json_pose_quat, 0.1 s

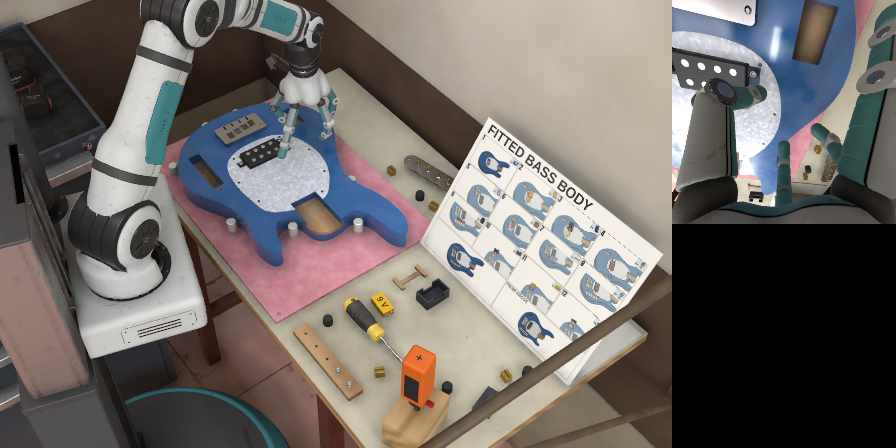R 493 375 97, 0 0 -100, 89 -45 0, 74, tips 0 -45 146, 113 -36 129, 27 36 147, -26 36 147, -109 -35 133. Base. Camera 107 -1004 1354, 21 64 -74, 94 -33 -2
{"arm": {"position": [0.493, 0.375, 0.097], "rotation": [0.002, -0.853, -0.522, -0.001], "gripper": 0.074, "thumb": [0.000, -0.045, 0.146], "index": [0.113, -0.036, 0.129], "middle": [0.027, 0.036, 0.147], "ring": [-0.026, 0.036, 0.147], "little": [-0.109, -0.035, 0.133]}, "base": [0.000, 0.000, 0.000]}

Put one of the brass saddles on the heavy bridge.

{"arm": {"position": [0.536, 0.349, 0.092], "rotation": [0.000, -0.774, -0.633, -0.001], "index": [0.114, -0.037, 0.129], "middle": [0.027, 0.036, 0.146], "ring": [-0.026, 0.037, 0.147], "little": [-0.113, -0.036, 0.129]}}
